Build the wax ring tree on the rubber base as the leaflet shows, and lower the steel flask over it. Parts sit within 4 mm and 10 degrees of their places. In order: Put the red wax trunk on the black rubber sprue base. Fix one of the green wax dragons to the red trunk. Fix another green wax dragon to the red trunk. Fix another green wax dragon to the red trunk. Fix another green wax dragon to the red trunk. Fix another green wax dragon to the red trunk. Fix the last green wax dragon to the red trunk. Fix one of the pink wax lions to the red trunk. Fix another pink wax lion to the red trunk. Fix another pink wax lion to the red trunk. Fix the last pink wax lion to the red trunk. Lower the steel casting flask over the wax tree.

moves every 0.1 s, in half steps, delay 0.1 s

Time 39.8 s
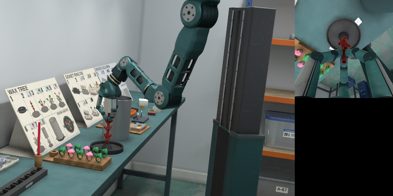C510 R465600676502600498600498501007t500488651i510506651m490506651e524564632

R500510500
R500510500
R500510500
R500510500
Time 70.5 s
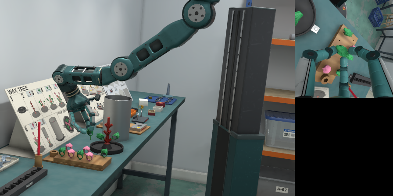C510 R445606644536584460473468409023t500475652i518510653m488507652e481539631

R475512550518570516500i496499499
R476514553518572516500i496499499
R480514554516572515500i496499498
R483514553513572513500i496499498
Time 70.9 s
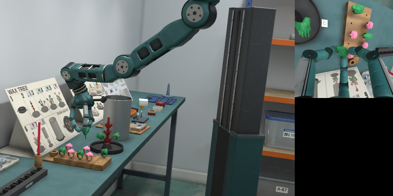C510 R439609656503592461432473432023t500475652i518510653m488507652e484538639

R486512552511574512500i496499498m503499498
R487510551511574512500i496499499
R490510548509574508500i496499499
R493510548506574506500i496499499m503499499
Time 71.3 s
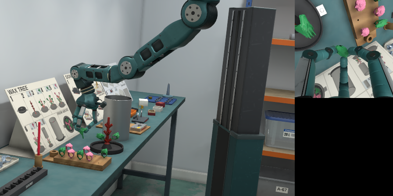C510 R435612666479594472409470469023t500475652i518510653m488507652e487539643

R497508546504574505500i496499499m503499499
R501508543502576504500i496499499m503499499
R506508539499576502500i496499499m504499499
R508506536498574499500i496499499
